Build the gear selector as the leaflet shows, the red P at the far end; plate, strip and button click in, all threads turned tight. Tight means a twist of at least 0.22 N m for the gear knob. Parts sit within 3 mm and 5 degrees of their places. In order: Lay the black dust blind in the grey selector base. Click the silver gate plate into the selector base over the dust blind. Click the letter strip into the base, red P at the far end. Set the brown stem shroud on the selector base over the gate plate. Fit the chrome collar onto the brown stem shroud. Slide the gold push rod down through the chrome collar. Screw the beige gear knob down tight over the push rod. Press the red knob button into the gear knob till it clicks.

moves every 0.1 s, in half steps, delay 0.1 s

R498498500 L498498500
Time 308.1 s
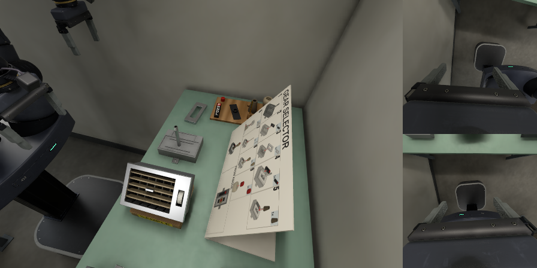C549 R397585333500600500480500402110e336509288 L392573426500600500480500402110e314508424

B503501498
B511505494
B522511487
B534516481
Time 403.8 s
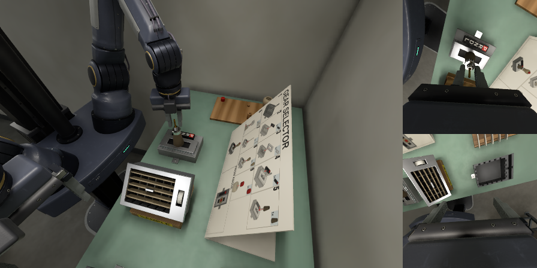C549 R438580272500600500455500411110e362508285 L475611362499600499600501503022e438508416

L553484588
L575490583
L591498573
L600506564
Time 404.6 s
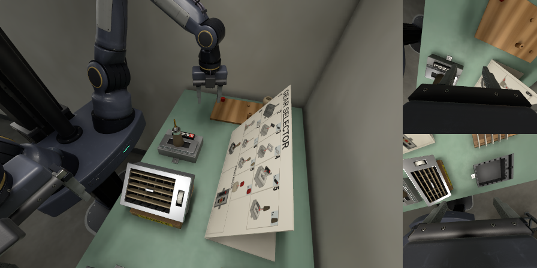C549 R438580273500600500455500411110e362508285 L506610390499600498600501504059e445511418

L608518548502498498500
L606518544
L606520546e580554493
L606522546
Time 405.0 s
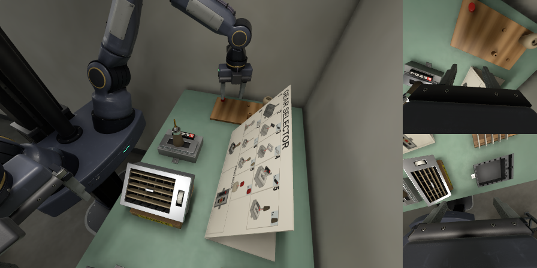C549 R438580273500600500455500411110e362508285 L528614400499600499600501504059e461518413

L606524546500498498500
L604524544
L604524544502498498500
L600526542
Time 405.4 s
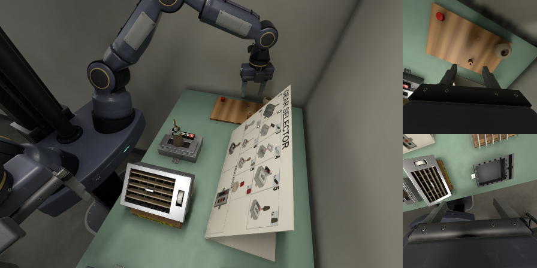C549 R438580273500600500455500411110e362508285 L550619410499600499600501505059e477533413

L589528539
L565522530
L545516520
L522506511
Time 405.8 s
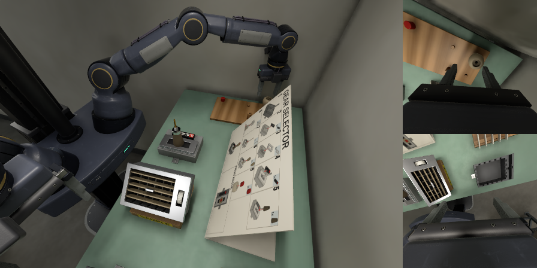C549 R439580273500600500455500411110e362508285 L568625418499600500600501506059e491555413

hold
hold
hold
hold
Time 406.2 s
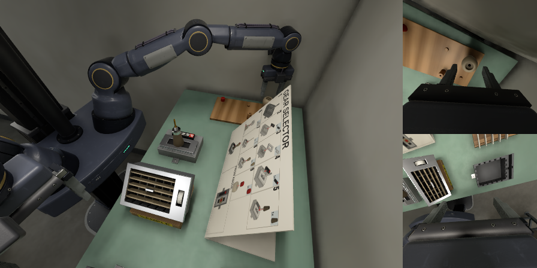C549 R438580273500600500455500411110e362508285 L571626419499600500600501506059e493561413

hold
hold
L496496498
hold
hold
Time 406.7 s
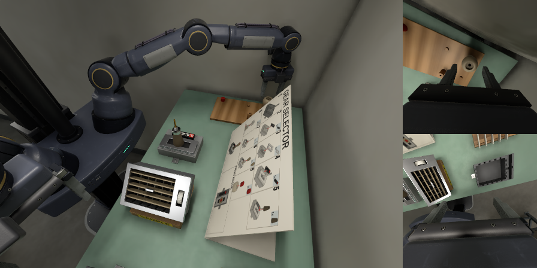C549 R438580273500600500455500411110e362508285 L571626419500600500600500506059e493561413

hold
L498516498
L498532498
L498542500
L498536500
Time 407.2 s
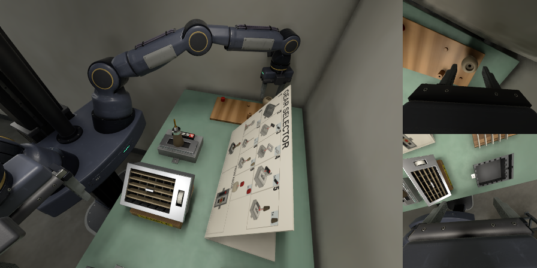C549 R438580273500600500455500411110e362508285 L571630419500600500600500506059e494562413

L496532500
L496526500
L496514500
hold
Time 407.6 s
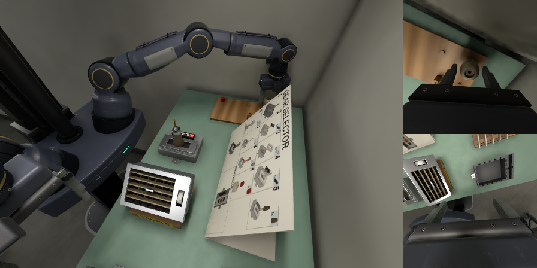C549 R438580273500600500455500411110e362508285 L571636419500600500600500506059e494564413

hold
L498496500500498498460
L498498500500498498460
L498498500500500500460
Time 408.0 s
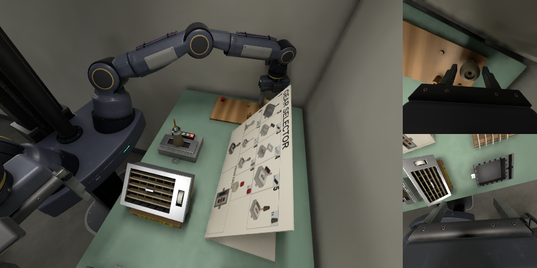C549 R438580273500600500455500411110e362508285 L571637419500600500600500506059e494563413

L498498498500500500460
L498498498500500500490
L498498498500500500490
L496494500500500500490
